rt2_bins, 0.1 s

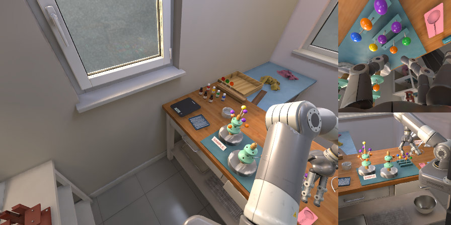R 543 -261 137, -12 26 -96, -97 -25 5, 32, tips 0 -28 176, 30 125 157, 0 27 178, -30 125 157. Base. Camera 15 189 872, 66 28 -70, 39 -92 0

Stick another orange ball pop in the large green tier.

0 128 128 127 127 128 128 202 128 128 128 128 128 128 128 128 128 128 128 128 128 128 128
